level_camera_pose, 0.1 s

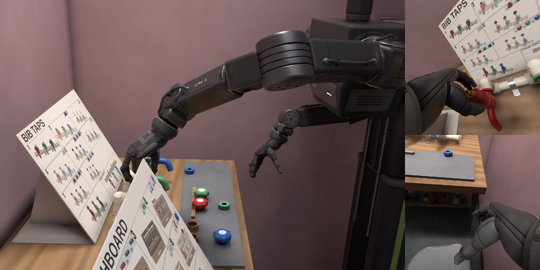R 231 595 1328, 8 84 -53, -88 31 36, 81, tips 13 -10 103, 18 89 104, 3 90 105, -11 90 102, -24 88 86. L -134 429 921, 0 100 0, 91 0 40, 38, tips 13 -14 105, 20 -65 106, 5 -65 105, -8 -33 55, -18 -32 50. Camera 570, 1 33 94, 100 -3 0
R558649582508584447412531536081t500500500i500500500m500500500r500500500l500500500 L467607480500600500591500540038t500500500i500500500m500500500r500500500l500500500

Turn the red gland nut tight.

L467607480500600500591500541028t500495500i500506500m500504500l501500499
